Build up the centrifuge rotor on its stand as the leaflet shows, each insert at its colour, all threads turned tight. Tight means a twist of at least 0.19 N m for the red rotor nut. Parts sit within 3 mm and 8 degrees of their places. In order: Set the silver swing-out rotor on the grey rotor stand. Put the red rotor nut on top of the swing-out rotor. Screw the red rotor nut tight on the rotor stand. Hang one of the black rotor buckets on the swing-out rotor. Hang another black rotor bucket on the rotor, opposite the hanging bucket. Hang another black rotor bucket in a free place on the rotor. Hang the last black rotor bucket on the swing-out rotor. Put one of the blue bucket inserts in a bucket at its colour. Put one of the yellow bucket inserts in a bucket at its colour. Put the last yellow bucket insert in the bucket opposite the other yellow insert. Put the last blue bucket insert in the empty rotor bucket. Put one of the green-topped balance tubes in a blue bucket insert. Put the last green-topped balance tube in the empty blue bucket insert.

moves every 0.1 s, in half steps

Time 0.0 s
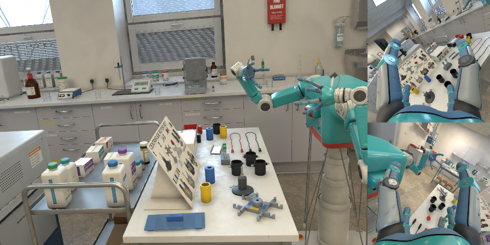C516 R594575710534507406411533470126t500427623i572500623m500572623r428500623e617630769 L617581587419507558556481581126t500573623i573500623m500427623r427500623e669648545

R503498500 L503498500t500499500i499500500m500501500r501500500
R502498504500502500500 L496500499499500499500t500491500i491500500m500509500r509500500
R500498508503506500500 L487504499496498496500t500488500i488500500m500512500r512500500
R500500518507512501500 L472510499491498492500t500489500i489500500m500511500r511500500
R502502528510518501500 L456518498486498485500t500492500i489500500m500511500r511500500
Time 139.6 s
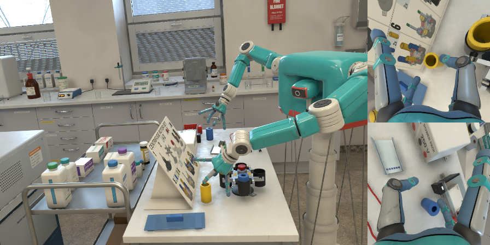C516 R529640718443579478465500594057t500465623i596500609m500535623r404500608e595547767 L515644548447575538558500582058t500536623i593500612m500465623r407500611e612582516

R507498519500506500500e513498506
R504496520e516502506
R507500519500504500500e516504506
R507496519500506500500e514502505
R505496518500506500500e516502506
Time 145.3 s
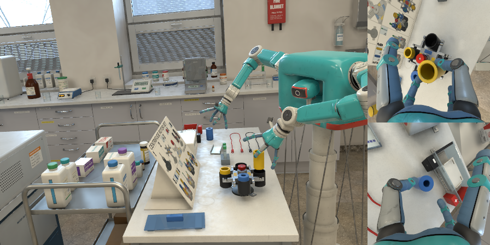C516 R532645738440579490483500599057t500465623i596500609m500535623r404500608e610555774 L566630565446575538557500582035t500524623i576500622m500476623r424500622e640566492

L505510507
hold
hold
L503498500
hold
hold
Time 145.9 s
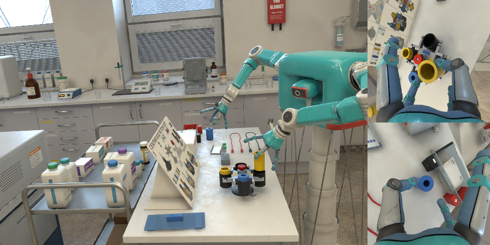C516 R532645738440579490483500599057t500465623i596500609m500535623r404500608e610555774 L566631565446575538557500582035t500524623i576500622m500476623r424500622e640568493

hold
L499498501
L499502504
L502506504
L501508501
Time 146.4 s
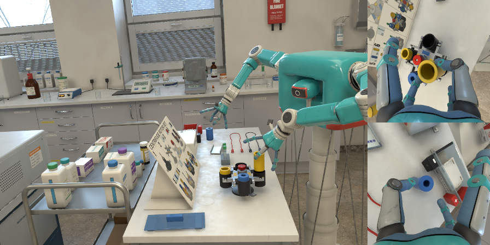C516 R532645738440579490483500599057t500465623i596500609m500535623r404500608e610555774 L566632566446575538557500582035t500524623i576500622m500476623r424500622e639569493

L500508500
L500508500
L501508501
L501508501
L501504501
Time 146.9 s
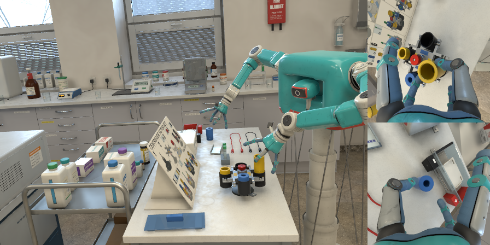C516 R532645738440579490483500599057t500465623i596500609m500535623r404500608e610555774 L566635566446575538557500582035t500524623i576500622m500476623r424500622e639571493

hold
L501498499
hold
hold
R497504500 L501504501
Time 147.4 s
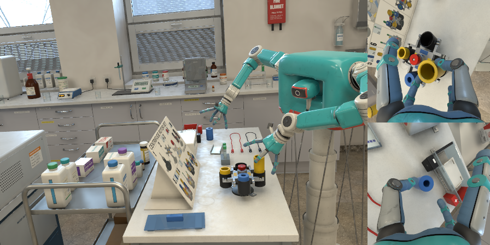C516 R532645738440579490483500599057t500465623i596500609m500535623r404500608e610555774 L566635566446575538557500582035t500524623i576500622m500476623r424500622e639571493

R494512498e506530505 L501512501
R488522495e507550507 L501524501
R486530495499500501500e503560503 L503534500e499514501
R484532494e503560500 L503536500e498524506
R486528495t500504500m500496500e500550497 L501534501t500488495m500518492e504534504
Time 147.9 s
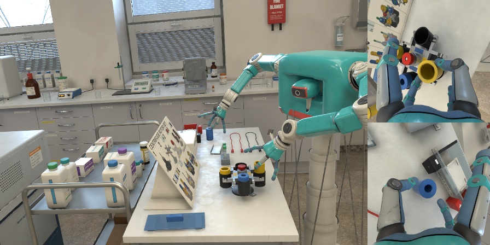C516 R528652736439579489483500599057t500465623i596500609m500535623r404500608e611568774 L566643566446575538557500582035t500524623i576500622m500476623r424500622e639576494

R491520498t500505500m500495500e497530497 L501528501t500496499m500506498
R496510499 L501516501t500501500m500499500
R497504500t500505500m500495500 L503508500t500502500m500498500
Rt500505500m500496500 Lt500503499m500497500
Rt500505500m500495500 Lt500504500m500495501
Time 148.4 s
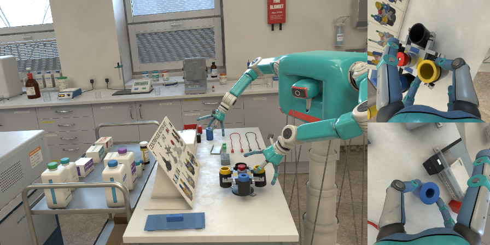C516 R527655736439579489483500599045t500471623i596500609m500530623r404500608e610573774 L566647566446575538557501582039t500527623i576500622m500474622r424500622e639580495

Rt500505500m500496500 Lt500504500i510500495m500493501r490500495
Rt500505500m500496500 Li512500493m500493501r488500493
Rt500503499m500495499 Lt500502500i511500493m500495500r489500493
Rt500508496i497500503m500486494r501500501 Li510500492m500498500r490500492
Rt500514493i495500504m500478490r503500503 Li511500491m500501500r489500491
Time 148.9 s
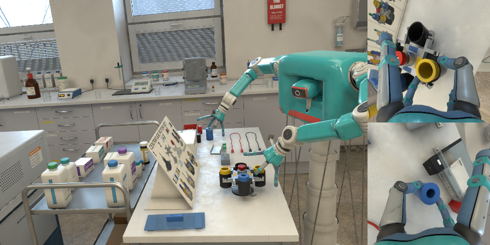C516 R527655736439579489483500599037t500476623i596500609m500526623r404500609e610573774 L566648566446575538557500582051t500531623i587500616m500467623r413500616e639580495

Rt500515493i495500504m500477489r505500504
Rt500515493i495500504r505500504 Li506500495
Ri495500504r505500504 Li502500498r498500498
Ri495500504r505500504 Li503500497r497500497
Ri494500504r506500504
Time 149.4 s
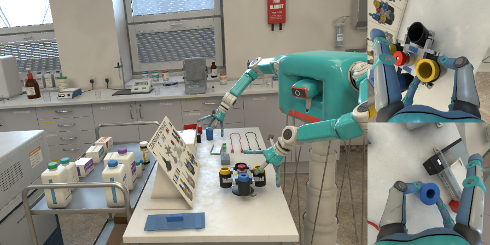C516 R527655736439579489483500599036t500476622i589500615m500525622r410500613e610573774 L566647566446575538557500582050t500532623i593500611m500468623r407500611e639580495

Li502500498r498500498
Ri496500502r506500503
Ri496500502r506500503
Ri496500502r506500503 Li502500498r498500498
Ri495500502 Li502500498r498500498
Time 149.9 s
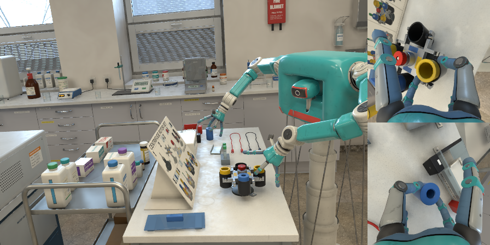C516 R527655736439579489483500599036t500476622i581500619m500525622r419500619e610573774 L566647566446575538557500582050t500532623i591500613m500468623r409500613e639580495

Li502500498r498500498
Ri496500502r503500502 L500496500
R501494501 L500492500i504500497r496500497
R501488499 L500486500
R501484496 L500478497
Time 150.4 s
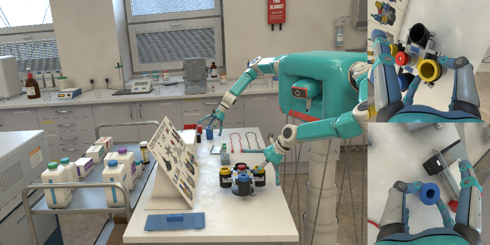C516 R527654736439579489483500599036t500476622i576500622m500525622r423500621e610572774 L566646566446575538557500582050t500532623i593500612m500468623r407500612e639579495

R499478486 L495470488t500493500i504500496m500505500r496500496
R498470469500496500500 L487462475500496503500t500491500
R494464447500494500500 L479460457503494505500t500496500m500505500
R493460427500492500500 L467464438505492507500t500504500m500505500
R491456411500492500500 L459474420505490507500m500505500
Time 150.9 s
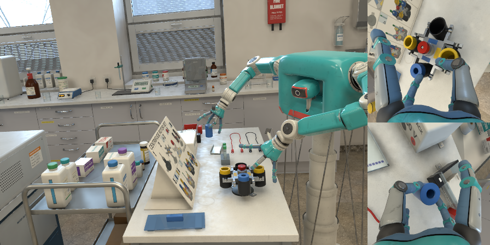C516 R525645722440579486478500598036t500476622i576500622m500525622r424500621e606571773 L560636554441572536553500585040t500528623i593500612m500475623r407500612e642571492

R489454404500490500500e458522484 L454484411505490507500t500496499m500503499
R490456406500490500500e454526480 L454490411503490508500t500489497i502500498m500508496r498500498e497462500
R491458411500490500500 L457488416503492508500t500496500i504500497m500501500r496500497e490462502
R492460413500490500500 L459484420503492508500t500501501m500500501e493476502
R492458410500490500500 L462482426505490507500t500497499i503500498m500507498r497500498e504504498
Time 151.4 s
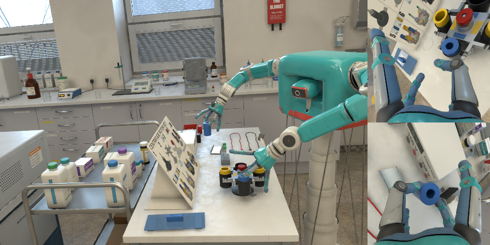C516 R522634696441579481469500595036t500476622i576500622m500525622r424500621e594579767 L547633531433566534546500589031t500523622i594500611m500478622r406500611e642562491

R494458404500490500500 L467482435503492505500t500499501i503500497m500499501r497500497
R499464402500490500500 L479486454502496504500t500496499i501500499m500505498r499500499
R503472401499490501500 L487490475500498503500t500503501i502500498m500497501r498500498
R508482398499490501500 L495494490t500501501m500497501r499500499
R514490397500490500500e443544423 Lm500496502
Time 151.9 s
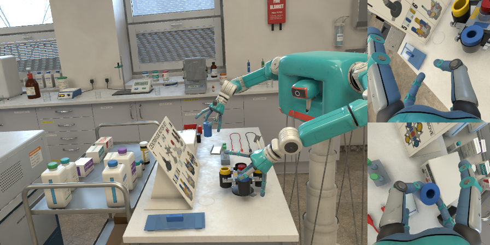C516 R522627668443579476460500592036t500476622i576500622m500525622r424500621e577593752 L542631522431564533543500590029t500522623i596500609m500480622r404500609e644566491

R518494396500490500500e447538418
R520496397500490500500e453536415
R521498395499490499500e457532410 L501496501
R522496397499490499500e464526409
R527496401500490500500e471522410
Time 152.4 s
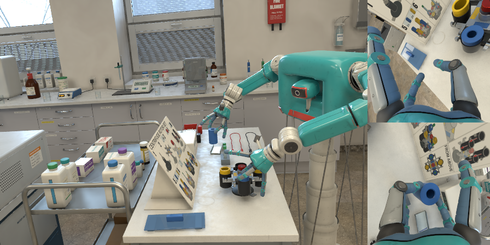C516 R527627642446579471453500588036t500476622i576500622m500525622r424500621e564603727 L542631522431564533543500590030t500522623i596500608m500478623r404500609e644566491

R533496403499490501500e476518409
R538496403499490501500e482516409
R544496403500490500500e487512406
R547498405500490500500e493508408
R547498405500490500500e498506409
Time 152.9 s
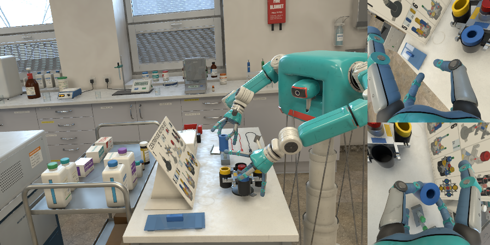C516 R537627615449579466444500583036t500476622i576500622m500525622r424500621e559606702 L542631522431564533543500590030t500522623i596500608m500478623r404500609e644566491

R547496405500490500500e502502408
R547496408500490500500e506498412
R545500414500490500500e512498420
R538502424499490501500e514498430
R529508443e513498450
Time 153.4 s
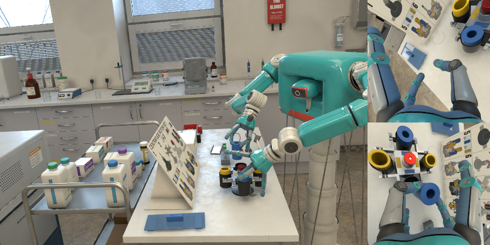C516 R549628588452579461437499577036t500476622i576500622m500525622r424500621e561606678 L542631522431564533543500590030t500522623i596500608m500478623r404500609e644566491

R519510463500496500500
R510508482
R504506496
hold
hold
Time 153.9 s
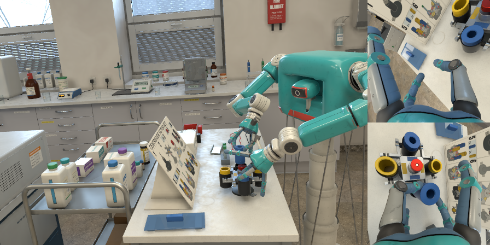C516 R551631584453579461436499577036t500476622i576500622m500525622r424500621e563606674 L542631522431564533543500590030t500522623i596500608m500478623r404500609e644566491

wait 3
R501498501
R504502501
R506504500
R506506500499500499500
R503506500
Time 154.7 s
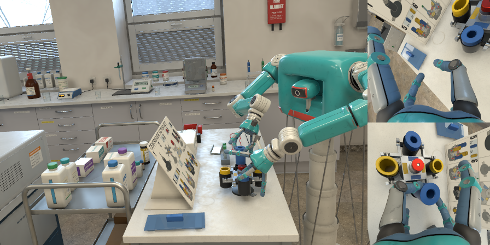C516 R551632584453579461436500577036t500476622i576500622m500525622r424500621e563607674 L542631522431564533543500590030t500522623i596500608m500478623r404500609e644566491

R501506501
R501506501
R501506501
R501506501
R501506501
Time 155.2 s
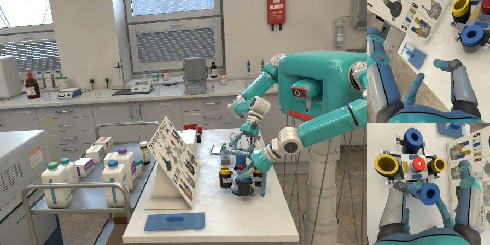C516 R551635584453579461436500577036t500476622i576500622m500525622r424500621e564609675 L542631522431564533543500590030t500522623i596500608m500478623r404500609e644566491

R501506501
hold
hold
R503498500
R503502500
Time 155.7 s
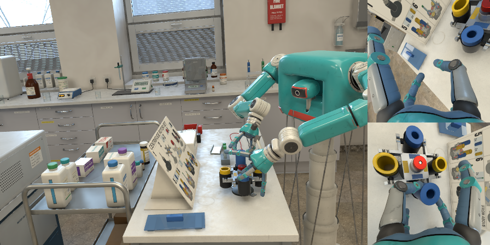C516 R551636584453579461436500577036t500476622i576500622m500525622r424500621e564609675 L542631522431564533543500590030t500522623i596500608m500478623r404500609e644566491

R501510501
R501522501
R501530501
R501534501
R501534501t500511495m500483493r501500500
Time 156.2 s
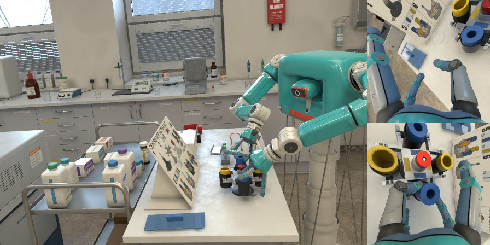C516 R551643585453579461436500577036t500476622i576500622m500525622r424500621e566612676 L542631522431564533543500590030t500522623i596500608m500478623r404500609e644566491

R501524499t500504499m500494498e503506503
R503514500t500499500m500501500r499500500
R501506501t500498500m500502500r499500500
Rt500497500m500503500 L503496503
R501496501t500496500m500504500 L505496510
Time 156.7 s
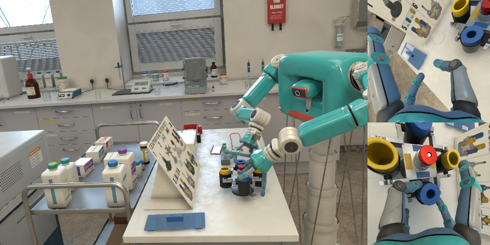C516 R551647584453579460436500577041t500474623i576500622m500528623r423500621e567613677 L542631522431564533543500590030t500522623i596500608m500478623r404500609e644566491

R500490500m500503500 L508492521500504500500
R499480504t500497500i509500496r492500496 L518486540500508500500
R498472509t500504500i521500487m500497500r480500487 L525482559501512501500
R491462522499500501500t500504500 L531476576501514501500
R481452537497500503500t500504500m500496500 L536474586500516500500
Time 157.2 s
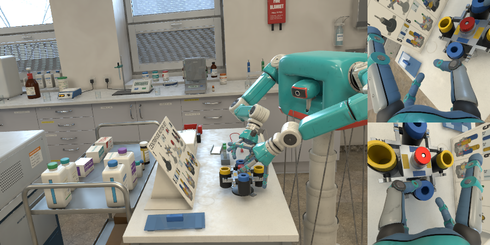C516 R550642587453579460436500577042t500473623i591500613m500529623r408500612e565612678 L547627535433564539550500587030t500522623i596500608m500478623r404500609e643560491

R472444555496500504500t500504500m500496500e472480553 L536474591500516500500
R464440570498500506500m500496500e470474567 L535476593503518500500
R460436575498500506500m500496500e473474572 L531476595503518500500
R461438577496500504500m500498500e478476576 L525482595500518500500
R458444580496500504500t500506498i500500499m500491497r501500501e484476585 L518488597501518501500
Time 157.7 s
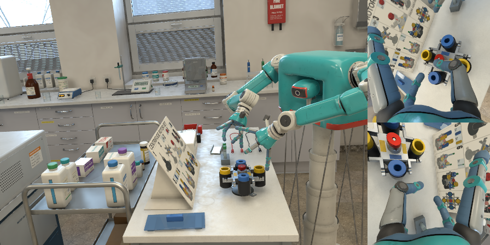C516 R540626605449575458436500576033t500477623i594500610m500524623r404500609e558606697 L556622561441564549564500577030t500522623i596500608m500478623r404500609e640560492

R455456583496500504500t500501500i502500498m500498500r500500499e492476587 L510492597501516501500
R454470588496500504500t500506498i500500499m500492497r502500501e503478596 L503494599500516500500
R453482592496500504500t500497501i502500498m500503502r499500499e513480603 L500498599500518500500
R450490595496500504500r498500498e523478603 L496504598501518501500
R449496596495500506500i502500498r498500498e532474606 L488510594501518501500
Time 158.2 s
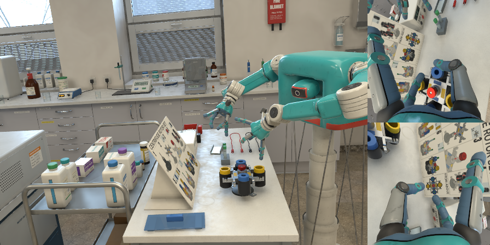C516 R527619630446571455435500576028t500479622i592500612m500520622r407500611e560599724 L557621588449563559575499566030t500522623i596500608m500478623r404500609e626567500

R450498598495500506500r497500497e538470601 L480518592501518501500
R450500598496500504500i502500498e542466594 L474524589501516501500
R448498598496500504500r497500497e543460584 L471528589500516500500
R450498595498500506500e542458573 L468530587499516501500
R457498585498500506500e537458560 L467530586500516503500
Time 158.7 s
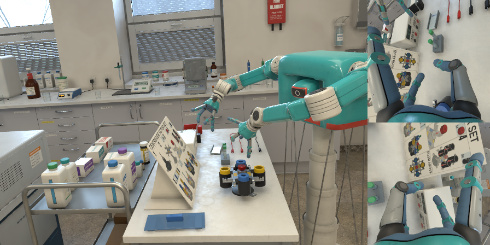C516 R513619657443566452435500576031t500478623i590500614m500522623r408500612e572589749 L550629614459562567585499553030t500522623i596500608m500478623r404500609e607572519

R464498570496500504500 L466530580501516501500
R475496550 L470530570501514501500
R486498531499502501500 L475526558500510503500
R495498512 L483524541
L490520526500502500500
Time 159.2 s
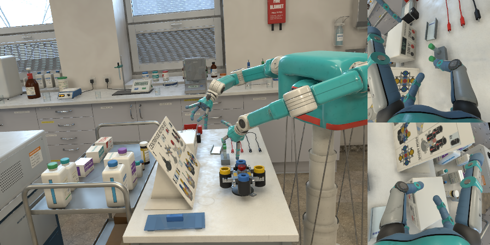C516 R507619669441564451436500577031t500478623i590500614m500522623r408500612e577583756 L543637632466561571590500543030t500522623i596500608m500478623r404500609e598574538

L495512514e497514519
L498506506
hold
hold
hold
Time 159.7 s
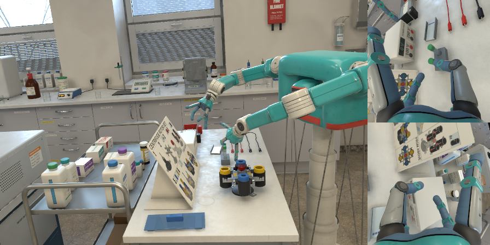C516 R507619669441564451436500577031t500478623i590500614m500522623r408500612e577583756 L542640634467561572591500542030t500522623i596500608m500478623r404500609e597577541

R501496501
L501498501
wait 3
L500502506
L498508511
L495518520
L494526524500502500500
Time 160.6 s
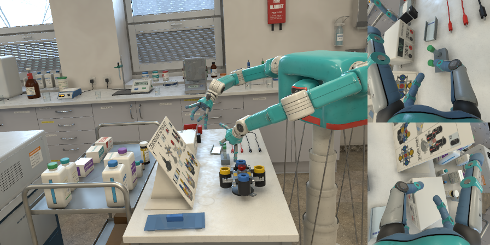C516 R507619669441564451436500577031t500478623i590500614m500522623r408500612e577583756 L541642636467561572591500542030t500522623i596500608m500478623r404500609e597579544

L493528523
L493524520t500496500m500504500
L495518514499500501500t500495500m500505500
L498510509t500495500m500505500
L499504504t500495500m500506500
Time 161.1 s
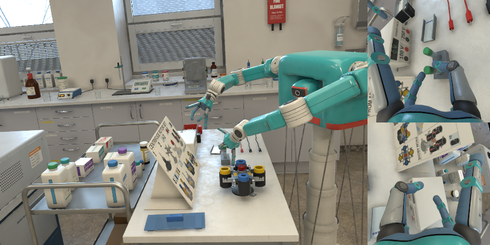C516 R507619669441564451436500577031t500478623i590500614m500522623r408500612e577583756 L540649641467561572591500542022t500517623i596500608m500482623r404500609e598587550

Lt500495500m500505500
Lt500495500m500506500
Lt500495500m500506500
Lt500497498i499500501m500505497
Lt500493495i496500503m500511493r503500503
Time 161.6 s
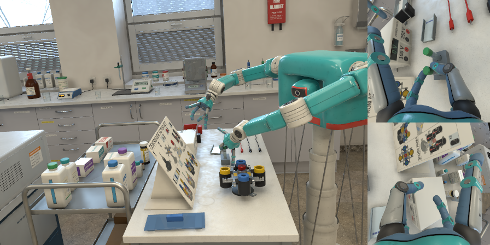C516 R507619669441564451436500577031t500478623i590500614m500522623r408500612e577583756 L539649641467561572591500542013t500513624i596500608m500486625r404500609e598587550

Lt500489493i495500504m500517489r505500504
L501490501i495500504r505500504
L501480501i495500504r505500504
L503468500i495500504m500515492r505500504
L501456499t500491495i494500504m500512493r505500504
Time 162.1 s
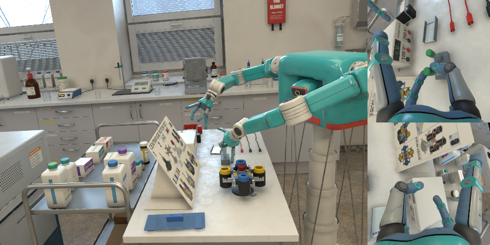C516 R507619669441564451436500577031t500478623i590500614m500522623r408500612e577583756 L539645641467561572591500542011t500512623i589500614m500488622r410500614e597584549

L501446490t500494497i494500504m500508496r506500504
L503438479500498500500t500496498i494500504m500506498
L508438458500496500500i494500503
L508438440500494500500m500507497r502500501
L510438423500492500500i498500501r502500501
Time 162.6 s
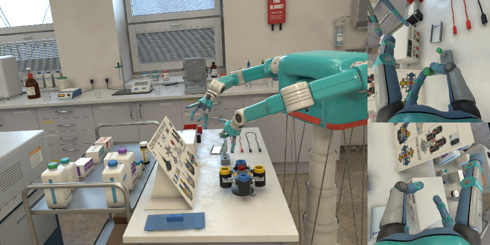C516 R507619669441564451436500577031t500478623i590500614m500522623r408500612e577583756 L540630632465562571590500544012t500512623i580500619m500487623r417500618e597569539

L513438413501492499500e529444422
L513442410501492499500e538452421
L513450407500492500500t500495498m500508496r502500501
L513462404500492500500t500494497i499500501m500509495
L514476400500492500500t500495498m500507497r503500501
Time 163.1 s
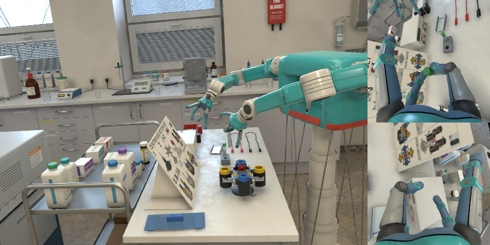C516 R507619669441564451436500577031t500478623i590500614m500522623r408500612e577583756 L543616606459561568586500552012t500512623i580500620m500487623r419500619e607557518

L514486397500492500500i499500500r501500500
L514496394500492500500
L514498394500492500500i501500499
L514498394500492500500
L512500396500492500500e561514458
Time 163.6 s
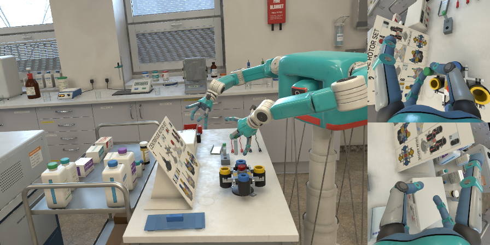C516 R507619669441564451436500577031t500478623i590500614m500522623r408500612e577583756 L545615580454561564582500558012t500512623i580500620m500487623r420500619e626562500

L513506399500492500500
L513514407500494500500
L511520416499494499500
L508524437500494500500
L505524459500496500500
